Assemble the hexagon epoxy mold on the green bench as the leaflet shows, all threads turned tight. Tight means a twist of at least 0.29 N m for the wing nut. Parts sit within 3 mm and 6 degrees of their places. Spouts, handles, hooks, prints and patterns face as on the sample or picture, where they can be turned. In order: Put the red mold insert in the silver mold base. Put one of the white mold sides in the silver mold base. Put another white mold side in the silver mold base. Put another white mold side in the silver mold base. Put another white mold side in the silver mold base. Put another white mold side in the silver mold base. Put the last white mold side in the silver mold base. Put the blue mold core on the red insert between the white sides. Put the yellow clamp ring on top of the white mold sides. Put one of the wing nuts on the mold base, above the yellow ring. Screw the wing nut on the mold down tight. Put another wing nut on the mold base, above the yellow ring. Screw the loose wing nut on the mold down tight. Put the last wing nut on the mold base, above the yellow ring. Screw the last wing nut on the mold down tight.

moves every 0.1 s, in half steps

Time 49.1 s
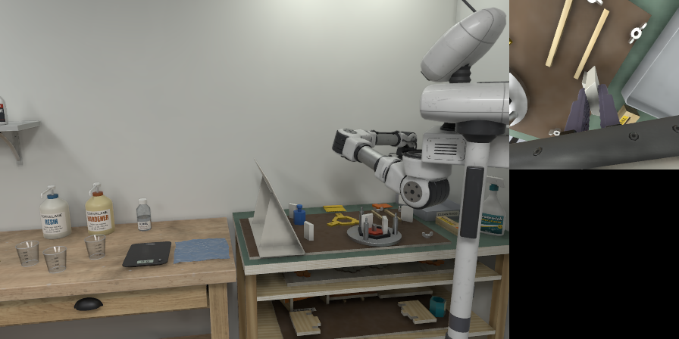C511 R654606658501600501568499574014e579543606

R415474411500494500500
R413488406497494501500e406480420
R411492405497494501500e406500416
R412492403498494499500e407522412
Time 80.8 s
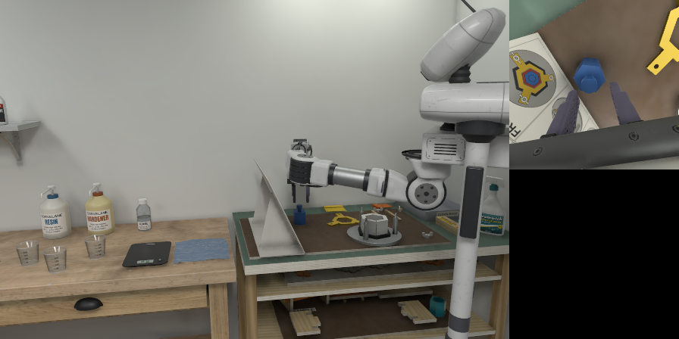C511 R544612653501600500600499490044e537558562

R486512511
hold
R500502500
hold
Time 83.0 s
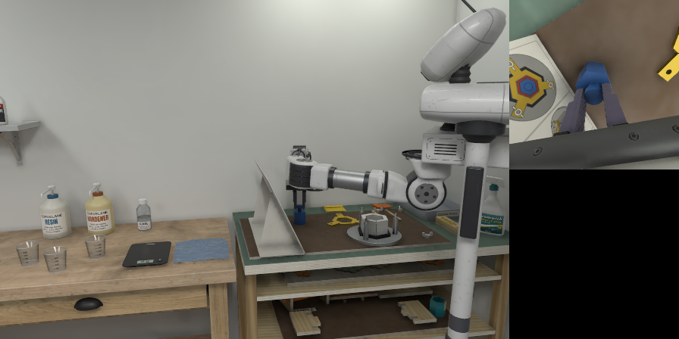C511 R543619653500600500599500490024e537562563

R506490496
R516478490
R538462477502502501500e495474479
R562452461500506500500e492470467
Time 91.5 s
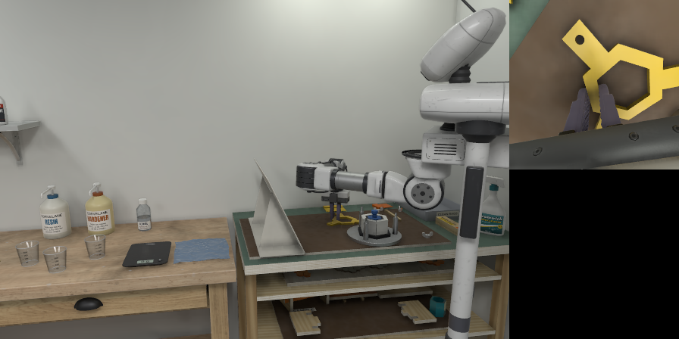C511 R582633659500600501591500459015e544568577

R503424495500498500500e498458495
R506396487e498442490
R513384464498494499500e491438473
R525394436498488499500e484442456
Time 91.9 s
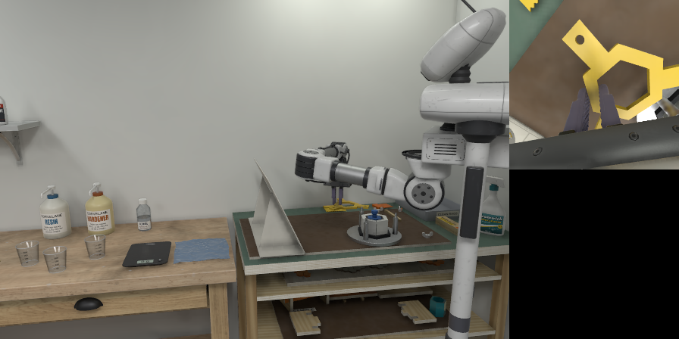C511 R584617656500600501592501460015e543558575

R536424404500482500500e474456436
R545458382500478500500e471472428
R549482368498478499500e470480421
R549492368496478498500e474482422
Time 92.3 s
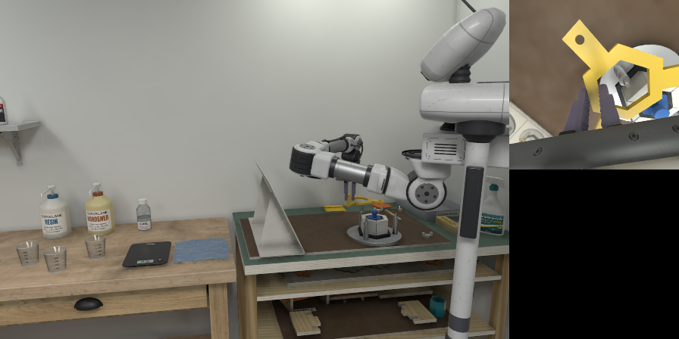C511 R593606631499600501597501475015e538550561

R547502378497478496500e479488429
R541510393499480497500
R528518425498486499500
R517522457
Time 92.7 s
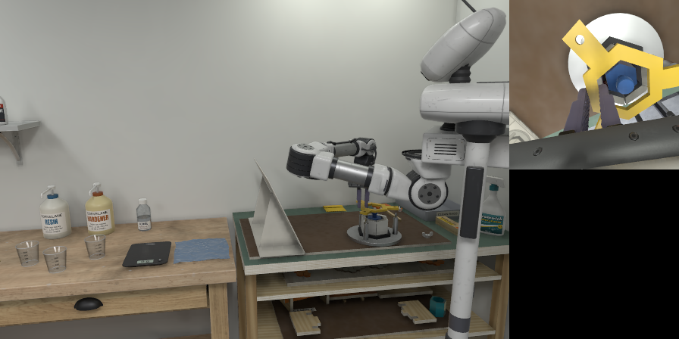C511 R600608612499600501599501486015e535549550

R508518484
hold
R500500500501498498500
R500498500
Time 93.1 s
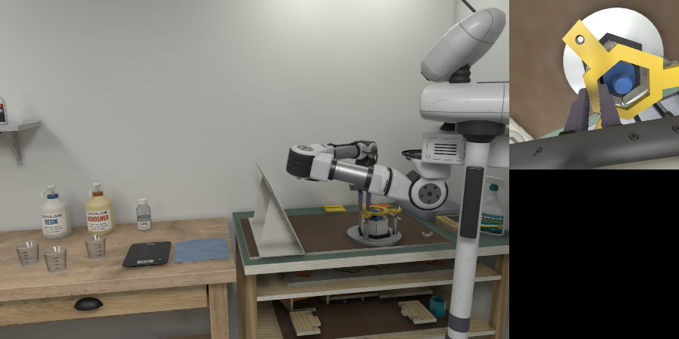C511 R600610611500600500599500487015e535550549

hold
R500502500
R500504500
R500508500
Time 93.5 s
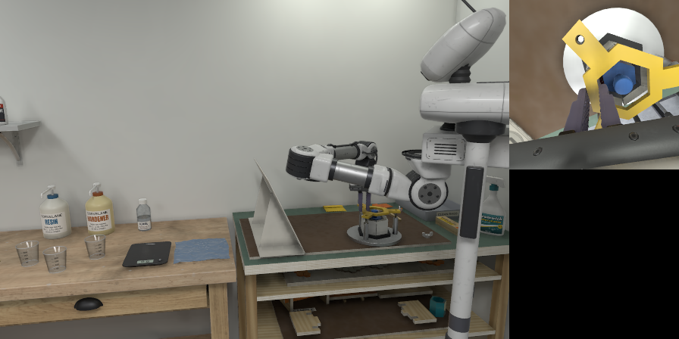C511 R600611611500600501599500487015e535550549

R499506502
R500506500
R502502501
hold
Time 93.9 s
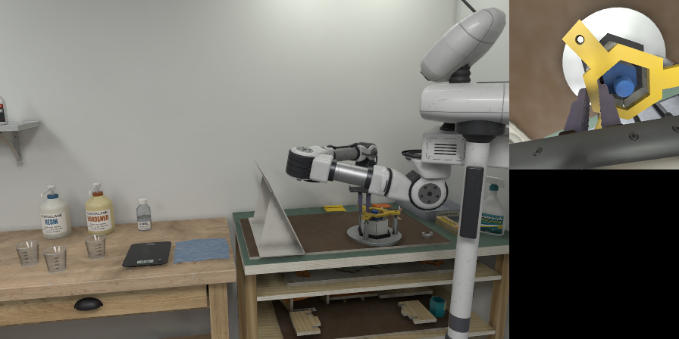C511 R600612611500600501599500487015e534551549

hold
hold
R498504499
R498512499
R500518500
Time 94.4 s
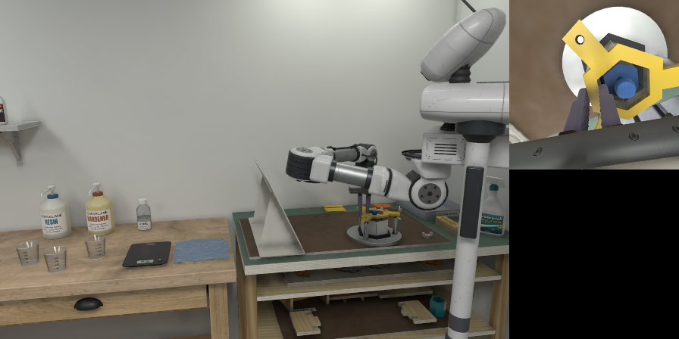C511 R600613611500600501599500487015e534551549

R500518500
R500514500
R501508498
hold
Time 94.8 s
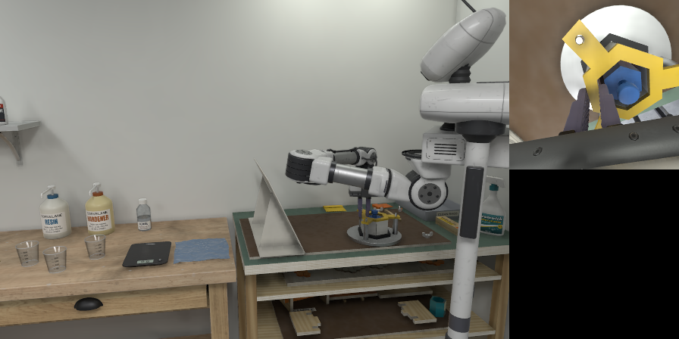C511 R600616611500600501599500487015e534553549

R500500500
hold
hold
R500502500500500500510
R500502500500500500505
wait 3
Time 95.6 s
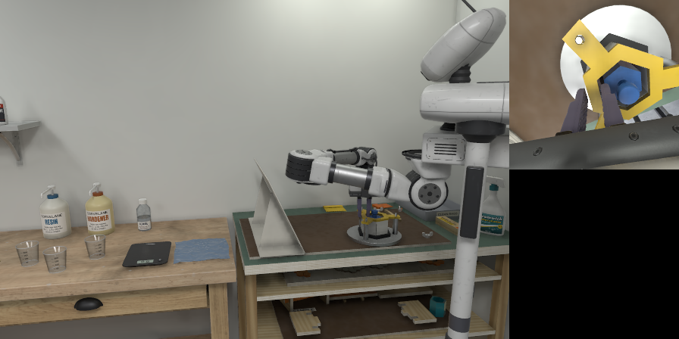C511 R600616611500600501599500487020e534553549

hold
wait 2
R500484500
R502466501e506476501
R507448508
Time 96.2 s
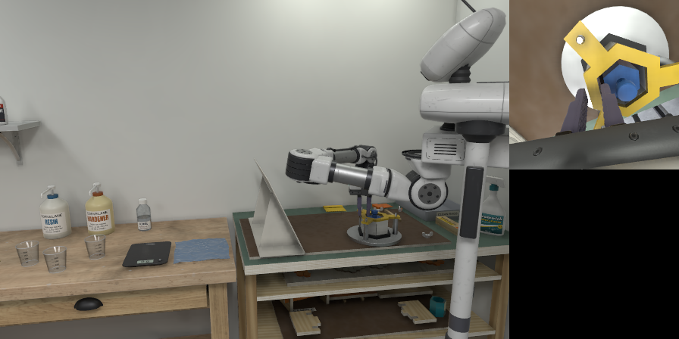C511 R600613611500600501599500487020e534552549

R515444519500500500519
R539458548
R561482575499498502500e540480604
R581506598499496502500e554488629
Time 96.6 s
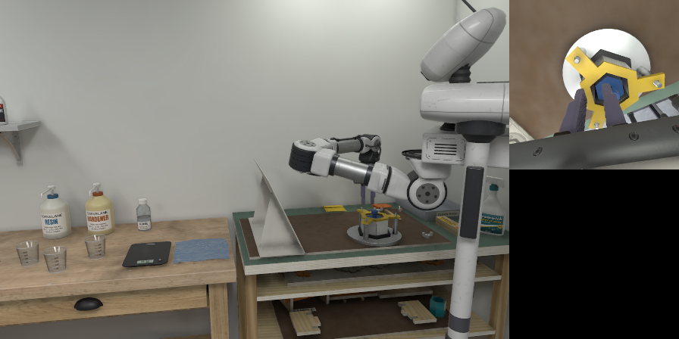C511 R607605620500600501599500488030e539547560

R586518605500496500500e567498631
R588526606500496500500e574510626
R588532606500496500500e578516614
R588538606500496500500e584522606
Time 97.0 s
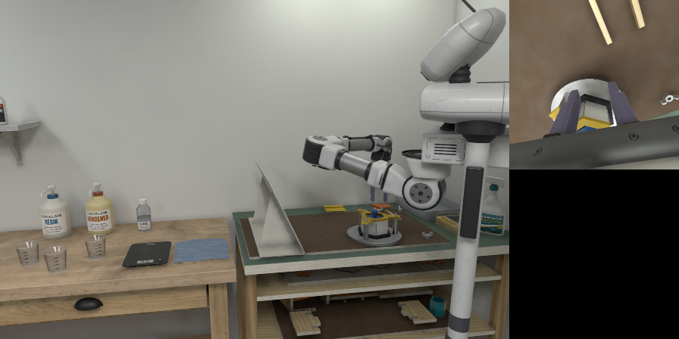C511 R625609640500600499600500491039e553547586

R588540606e590526598
R586540605502496501500e596530590
R586540605e602532582
R586540605502496501500e610534575
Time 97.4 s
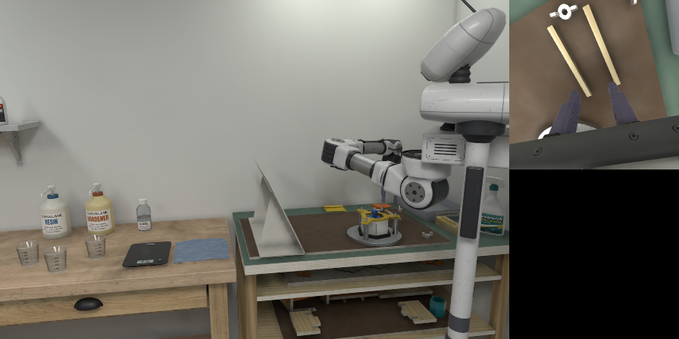C511 R642617661500600499600500493039e573553605

R585540604503496499500e615534566
R579542597503496499500e614536554
R571542586e610538543
R550538562502498501500e586532529
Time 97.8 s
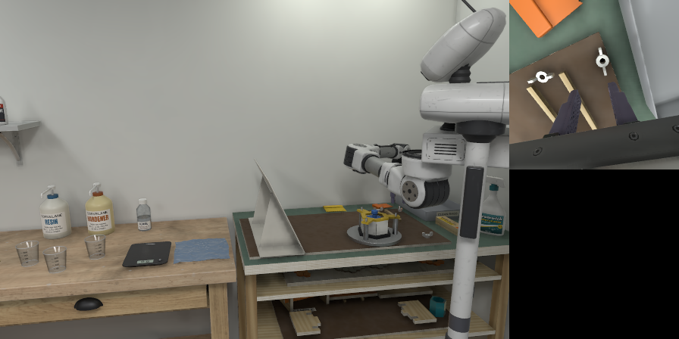C511 R659624681500600499600500495039e596560616

R528532538e553522515
R507520517
R502508505
hold
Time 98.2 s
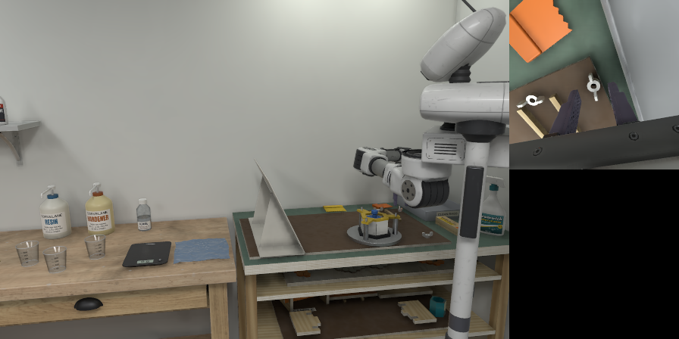C511 R662628686500600500600500496039e603563618

hold
R497510501500498500491
R497522501501498498500
R499530502
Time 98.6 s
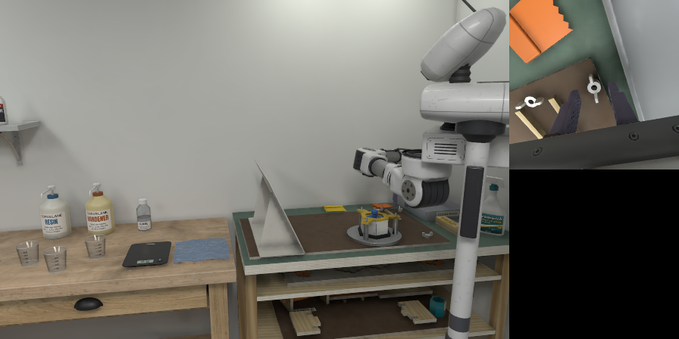C511 R662630686500600500600500497039e603564618

R500530500
R501518498
R500508500
hold
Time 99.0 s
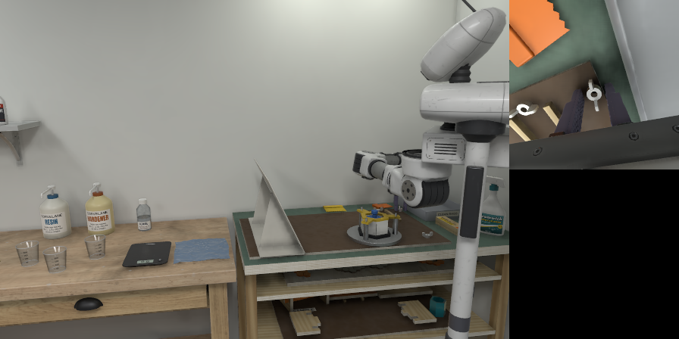C511 R662634686501600500600499497030e602566618

R500500500500500500483
hold
hold
hold
R500500500500500500493
R500500500500500500504
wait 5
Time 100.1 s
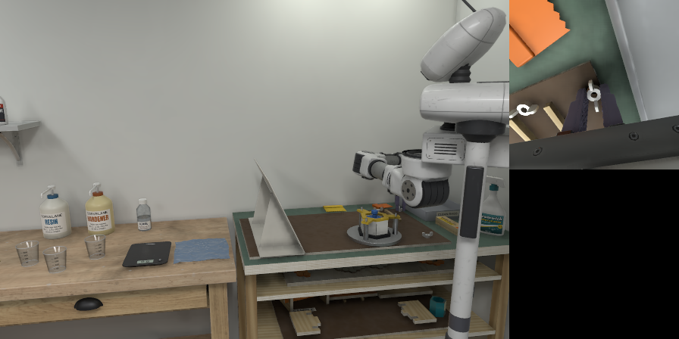C511 R662634686501600500600499497019e602567618

R496490496500496500500
R488478488500490500500
R469464472500478500500
R450460453500464500500e427462477
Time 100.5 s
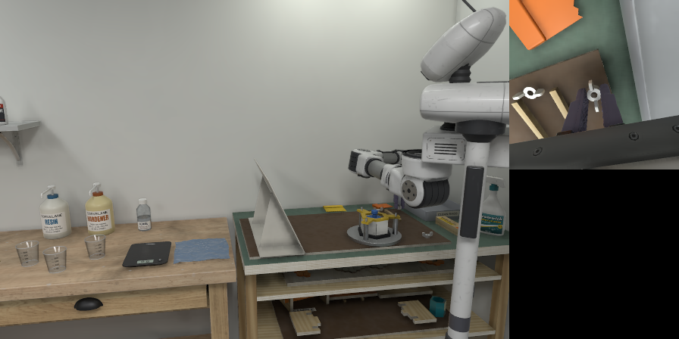C511 R658630682501600501600499507019e598564617

R428456433500448500500e401454462
R417458419497438501500e390454448
R411456414498434499500e388454438
R410458411498434499500
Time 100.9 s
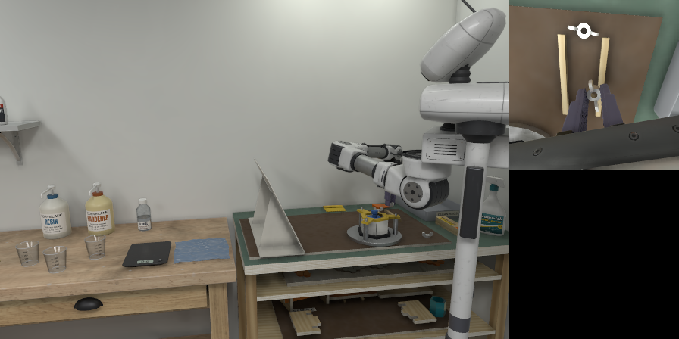C511 R642621666501600501588499547019e577555608

R409456413498432499500
R409458413497432501500e411456418
R409458413497432501500e419452411
R410458411499434502500e423452402
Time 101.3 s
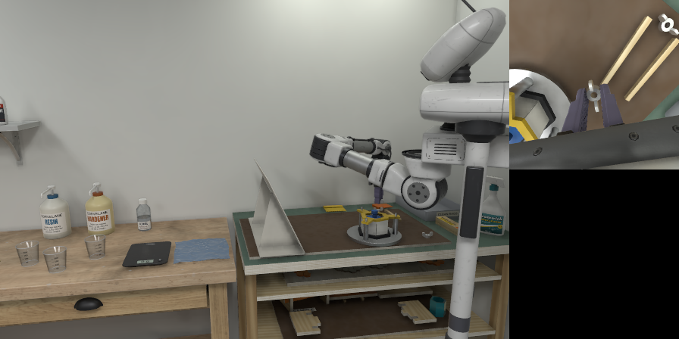C511 R624613649500600501558499581019e559546591

R408460410500432500500e428458393
R411464414498434499500
R420476423498440499500e440496399
R433488436497450501500e451514418
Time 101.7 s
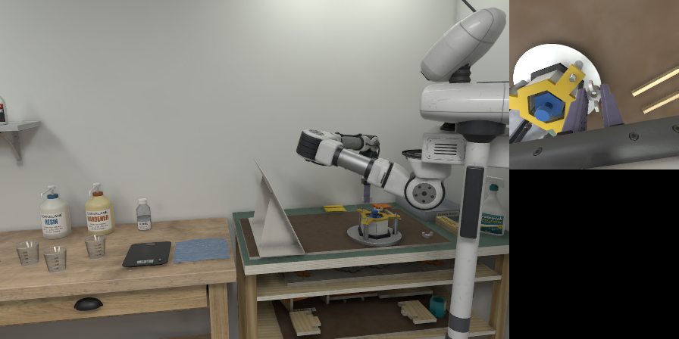C511 R609608634500600501523499597019e545540570

R454504457499466502500
R476514477500482500500
R491516491
R499508497498498499500
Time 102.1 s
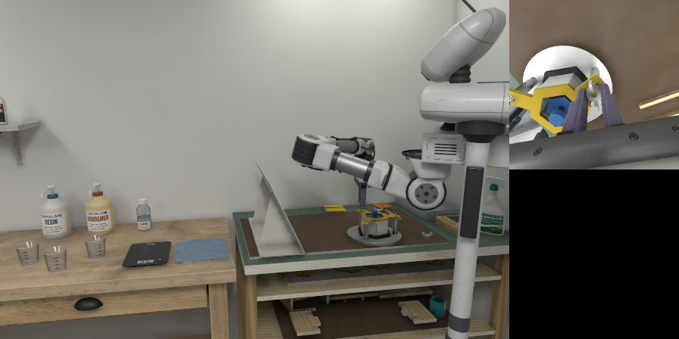C511 R603610628500600500507500600019e541543562

R500500500
hold
hold
R502504501
R504508502
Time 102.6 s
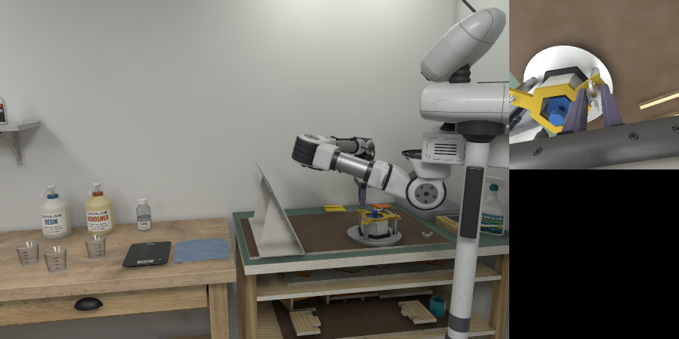C511 R603610628500600500507500600019e541543563

R504510502
R502508501
hold
R500502500
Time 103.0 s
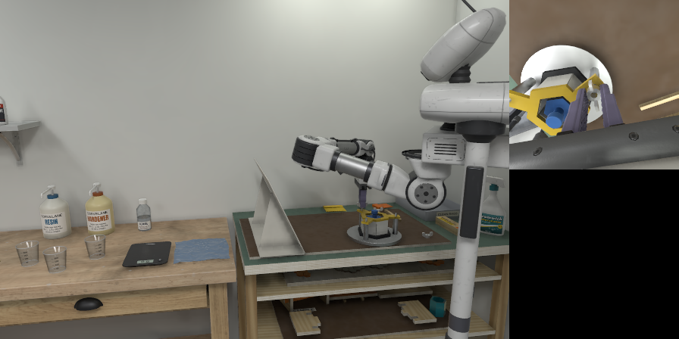C511 R603611628500600500507500600019e541544563

hold
hold
R500504500
R500508500
R500510500
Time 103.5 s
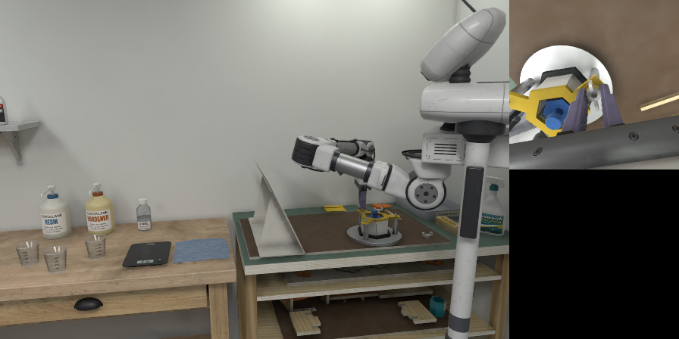C511 R603612628500600500507500600019e541544563

R500508500500508500500
R502506501500546500500
R502502501500590500500e497520505
R502504501501616498500
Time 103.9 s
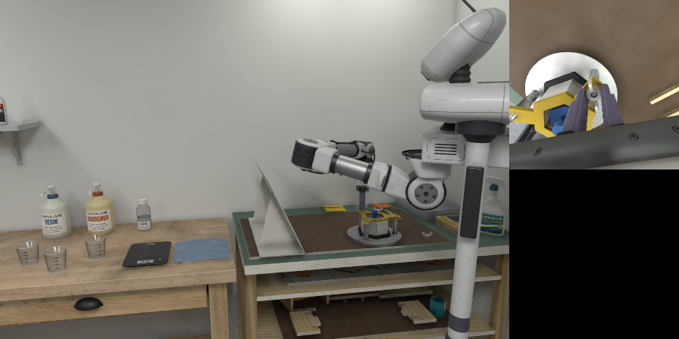C511 R603613628500600500525500597019e540547564

R502504501501622498500e495526502
R502504501501624498500
R502502501500624500500
R502502501499624497500e496526503
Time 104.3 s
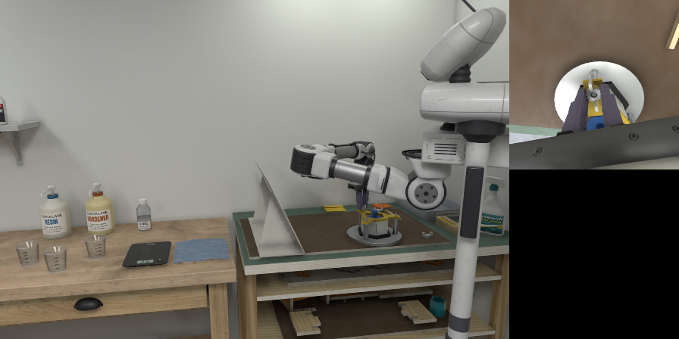C511 R603613628499600500593500537019e539552564

R502502501499622497500
R502502501501622498500e500522504
R502502501501616498500
R502502501501578498500
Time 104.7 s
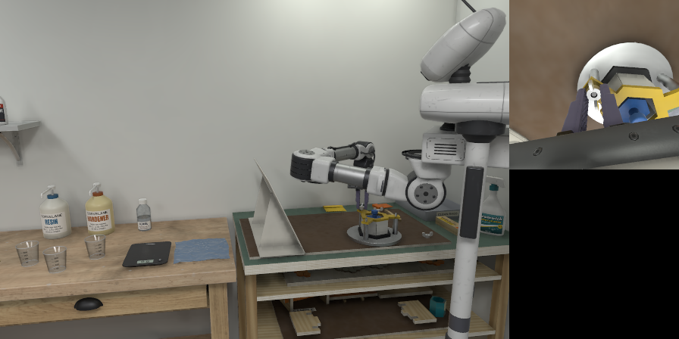C511 R603613628499600500590501457019e539556565

hold
hold
hold
R503502499500502500530
hold
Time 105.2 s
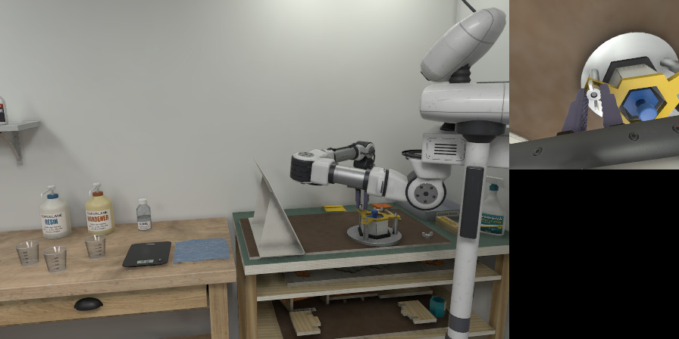C511 R603613628499600500583501445019e538558565

hold
R502502501
hold
hold
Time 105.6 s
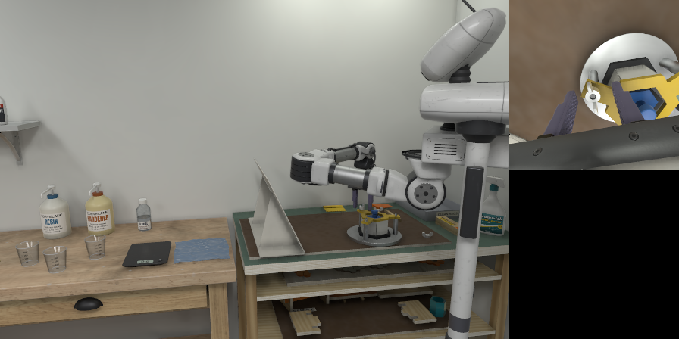C511 R603613628499600500583501444049e539558565

R490498488
R475494465e484494456
R455492464e478494440
R439494488e483500449
